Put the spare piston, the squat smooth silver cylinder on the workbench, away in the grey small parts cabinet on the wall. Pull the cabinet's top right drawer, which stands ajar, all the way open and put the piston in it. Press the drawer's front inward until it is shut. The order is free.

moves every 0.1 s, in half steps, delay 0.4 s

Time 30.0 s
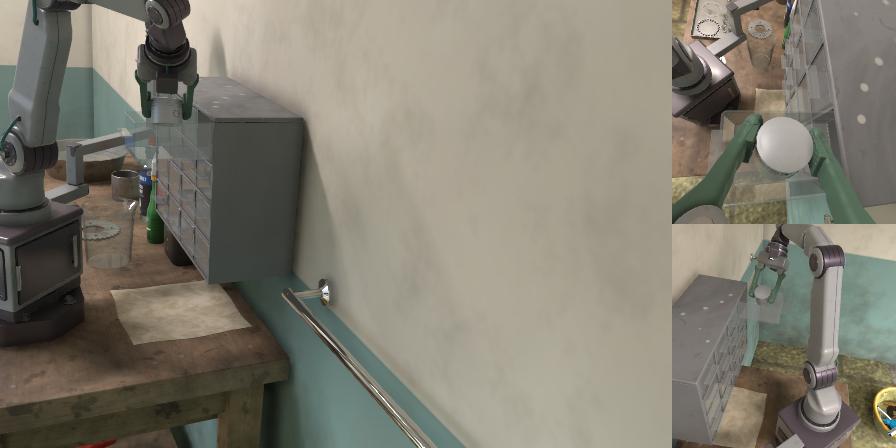C520 R439559536483576562596500526046

R498512499500498500500
R500510500
hold
R500502500
R500500500500500500491
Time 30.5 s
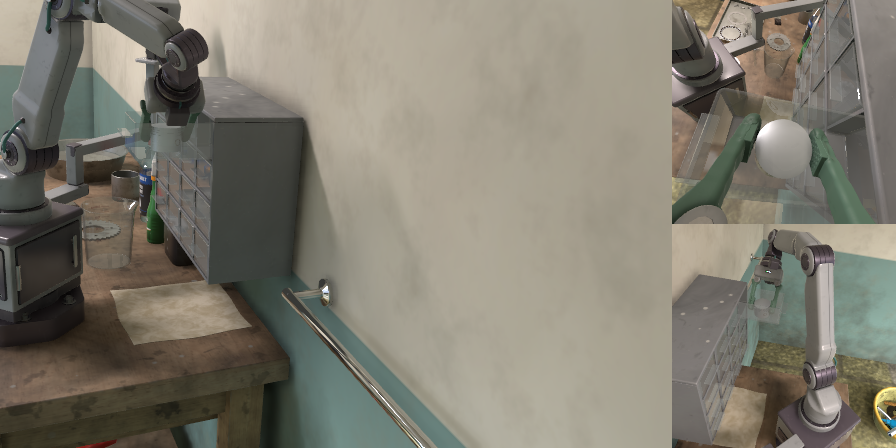C520 R438568537471570565591500541055

hold
hold
hold
R500500500500500500517
hold
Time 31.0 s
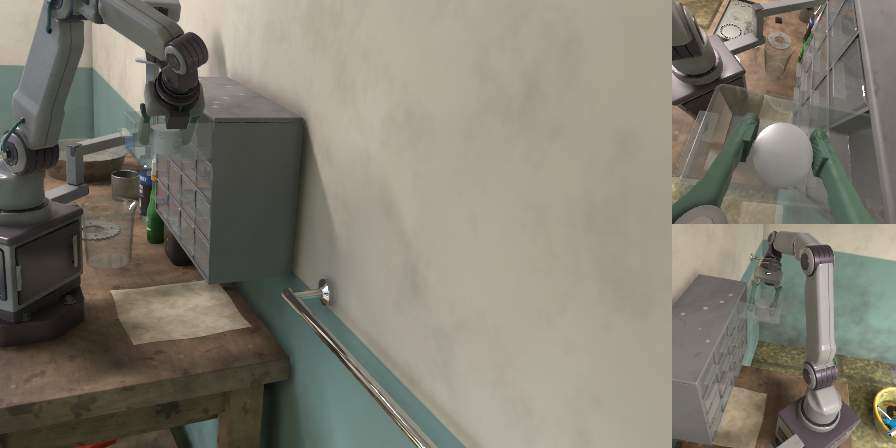C520 R438569537471571565591500541048

hold
hold
R500498500498502499500
R501484498495510497500
R502468496492518498500
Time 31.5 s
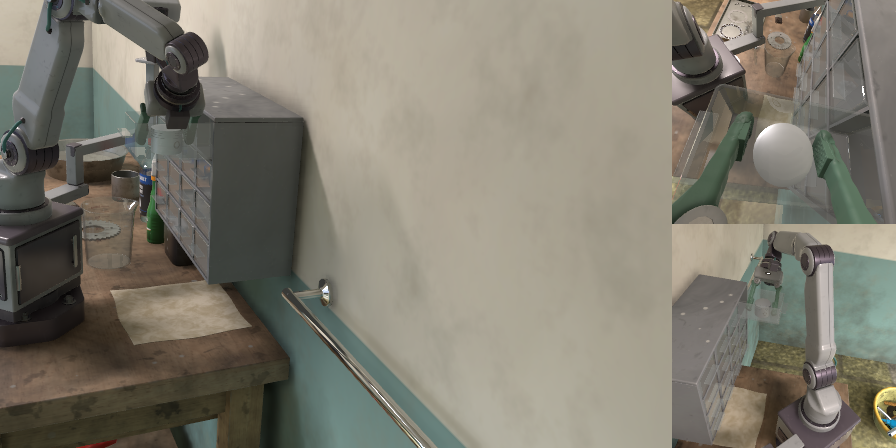C520 R438569537471571565591500541064

R504456495488526497500
R504450495486530496500
R496452494497530497500
R487460490508530497478
R476470485512532497500
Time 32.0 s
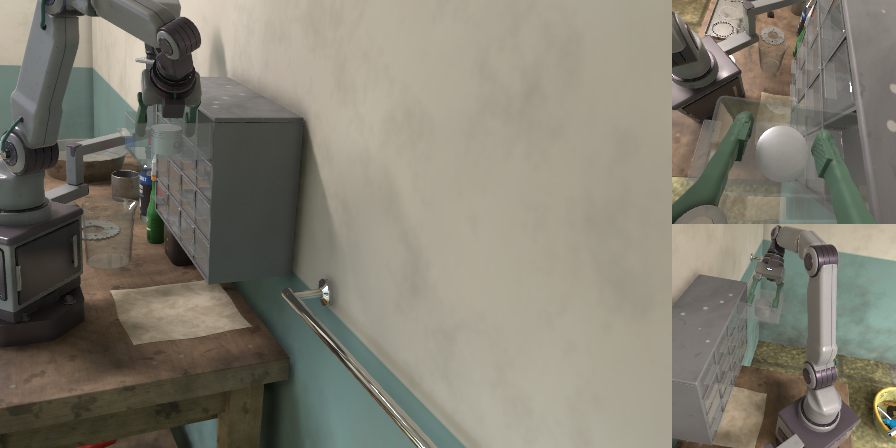C520 R438564536478574564595501532064

R465478480512534497462
R457488474512534497500
R452494471510532498473
R450502470508532497500
R452510471507534499500
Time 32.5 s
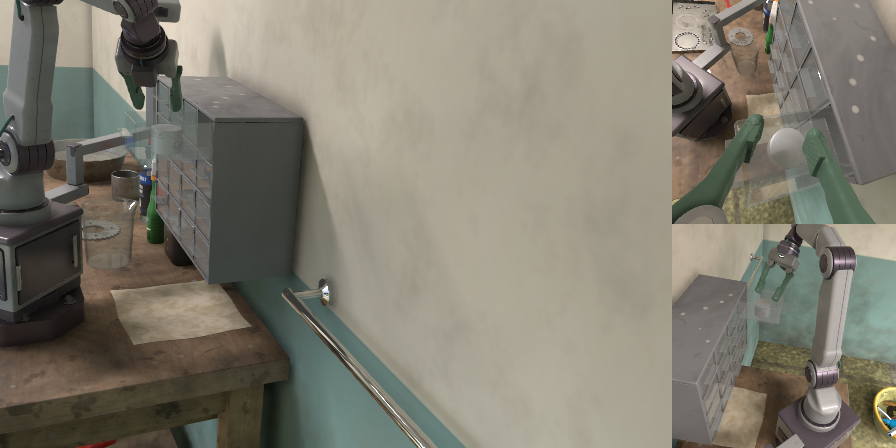C520 R435554533500573568600497503036

R455522473507534499500
R463532476507532499500
R472542480506532501500
R479552484506534501500
R490556489506532501500
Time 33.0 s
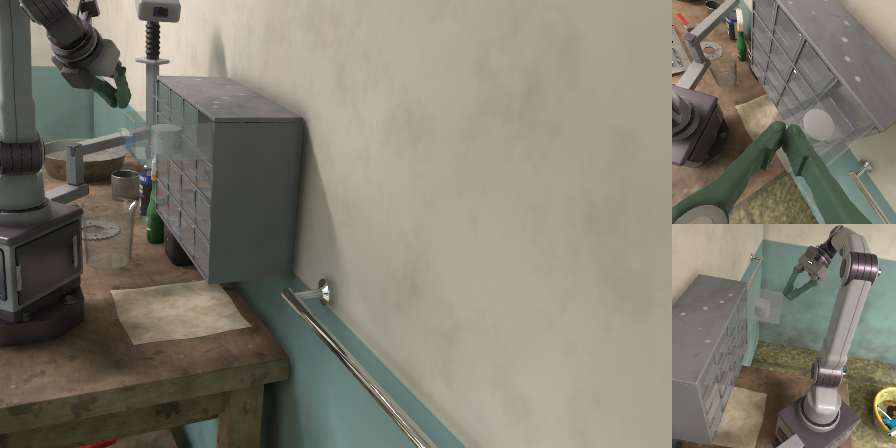C520 R422554526525567570596496471000

R502556496508532502500
R510550502506528501500
R515540505504522500500
R512522503503512499500
hold
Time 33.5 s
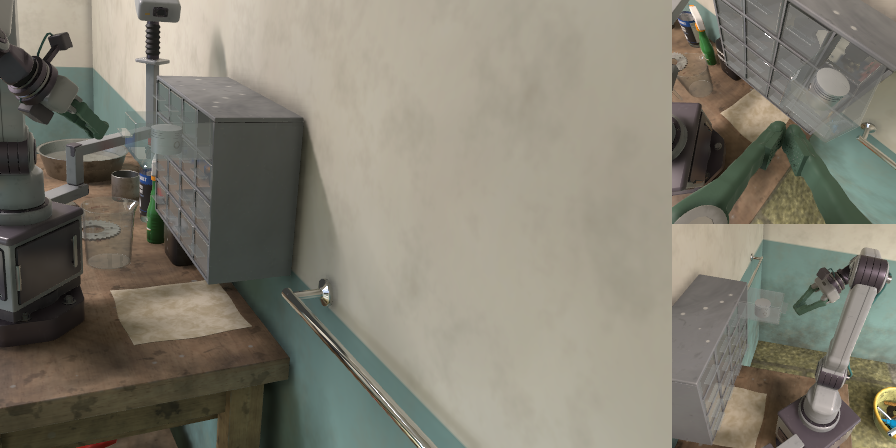C520 R417567522546561564582498443000

hold
hold
R517498510
R537498519
R550500525
R555500530
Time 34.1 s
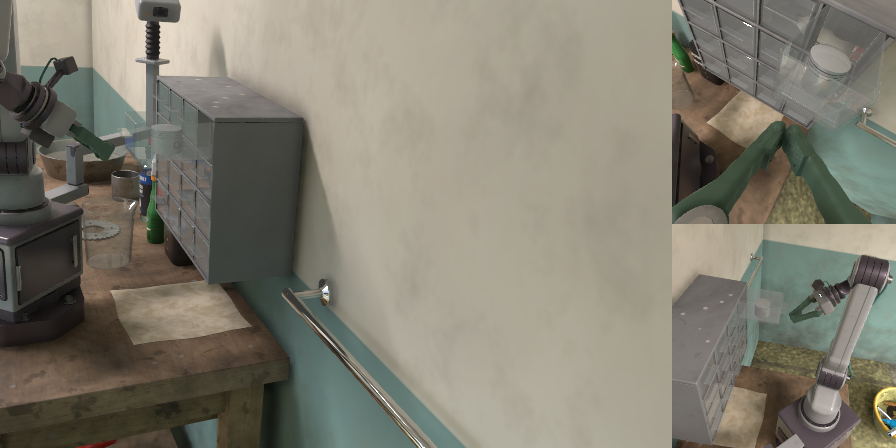C520 R419574522555559559573500432000

R560500532
R564500534
R565498532
R561498530
R554500527
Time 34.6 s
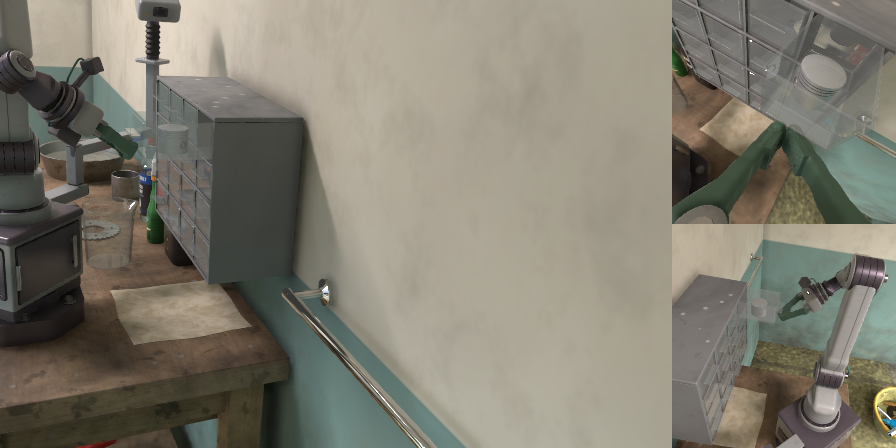C520 R429574528555559559574500432000

R546500524
R536500519
R528498515
R524498511
R518500508
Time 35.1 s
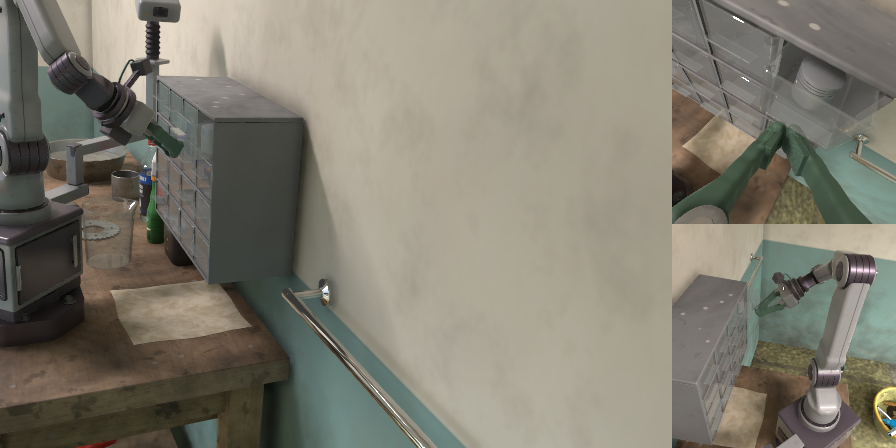C520 R445574536555559559574500432000

R511500505
hold
hold
R487500494
R464498481501500498540
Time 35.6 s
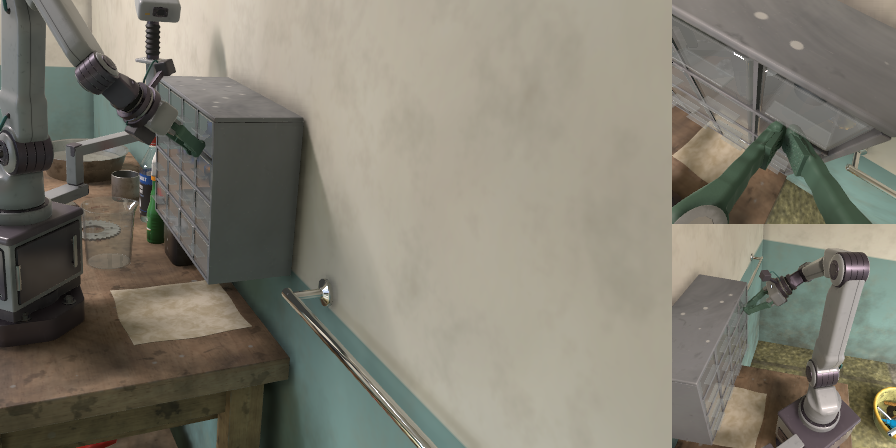C520 R452574540555559559573500432000

R443490471500500500540
R435478468500500500540
R441468471500500500540
R454464476499498502540
R475476486499498502539
hold
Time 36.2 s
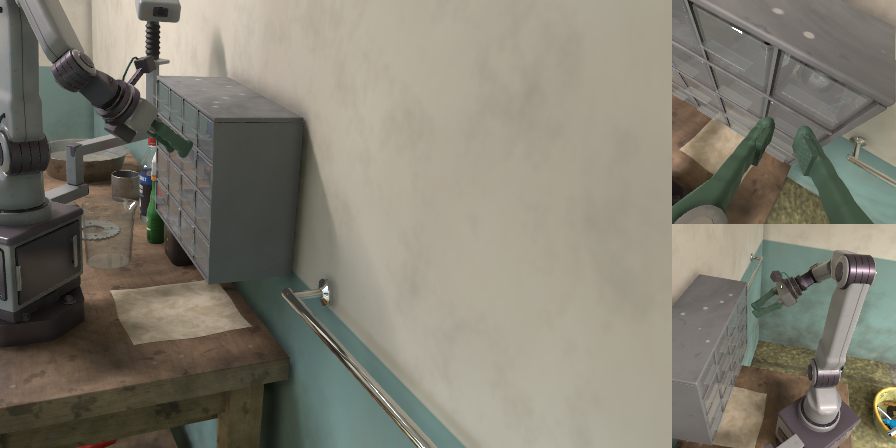C520 R444572535555559559573500432032

hold
hold
hold
hold
hold
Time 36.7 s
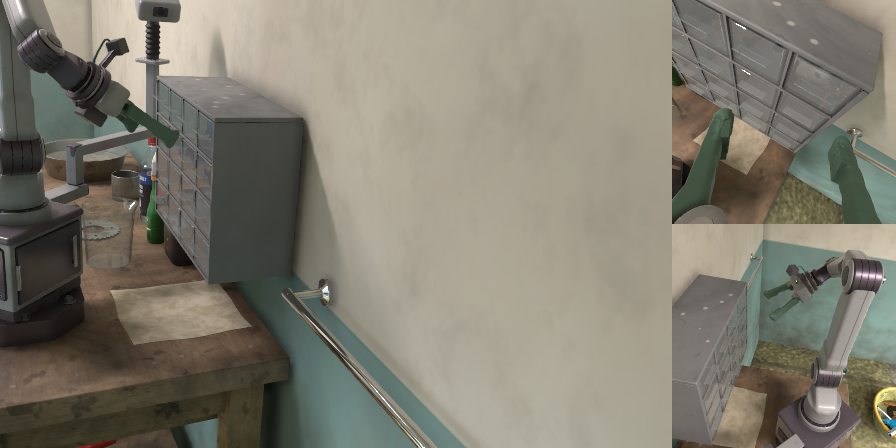C520 R436566531555559559573500432100

hold
hold
hold
hold
hold
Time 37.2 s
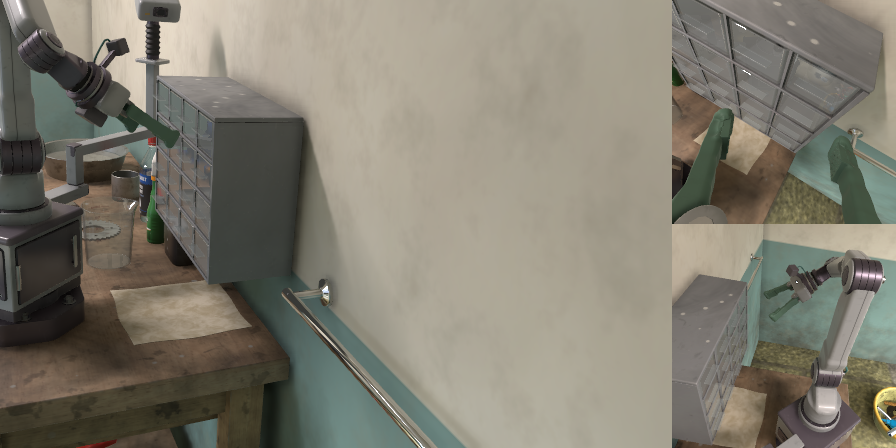C520 R436566531555559559574500432100

hold
hold
hold
hold
hold
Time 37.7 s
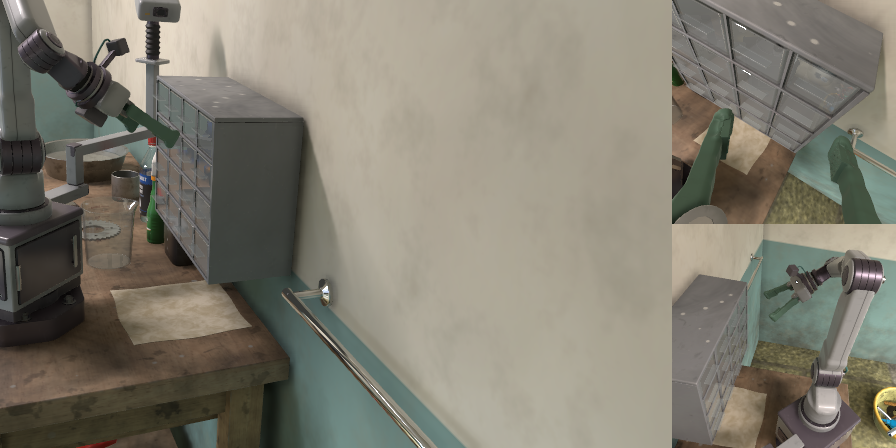C520 R436566531555559559574500432100

done
